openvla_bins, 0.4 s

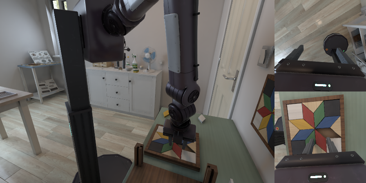R 167 219 556, 12 78 62, 93 13 -35, 42. L -149 -230 1215, -1 94 34, 54 29 -79, 110. Base. Camera 442, 1 -94 -34

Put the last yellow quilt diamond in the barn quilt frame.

132 102 185 113 111 128 118 128 128 129 128 128 128 255 128 128 128
